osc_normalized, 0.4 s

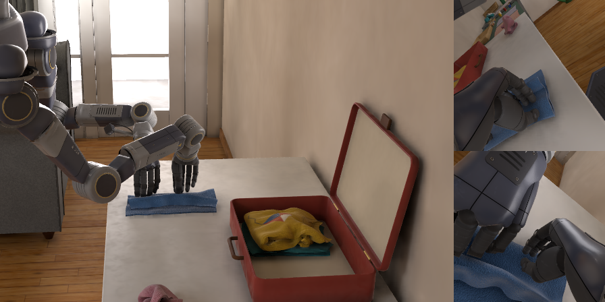R 468 146 29, -5 -7 -100, 4 100 -7, 8, tips 16 37 122, 21 58 124, 4 62 124, -12 62 121, -28 64 109. L 356 142 26, -5 -18 -98, -4 98 -18, 12, tips 15 -34 124, 21 -60 125, 4 -63 125, -13 -62 122, -28 -64 109. Base. Camera 349 -1740 858, 13 93 -35, 99 -13 2

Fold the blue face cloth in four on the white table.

[-0.001, -0.003, -0.048, 0.000, 0.000, 0.000, 0.76, -0.009, -0.067, 0.021, 0.001, 0.037, 0.015, 0.000, 0.005, 0.008, 0.000, 0.000, 0.006, 0.006, -0.005, 0.000, 0.001, -0.004, -0.050, 0.000, 0.000, 0.000, 0.71, 0.000, 0.000, 0.000, 0.000, 0.000, 0.000, 0.000, 0.000, 0.000, 0.000, 0.000, 0.000, 0.000, 0.000, 0.000, 0.000, 0.000, 0.000]
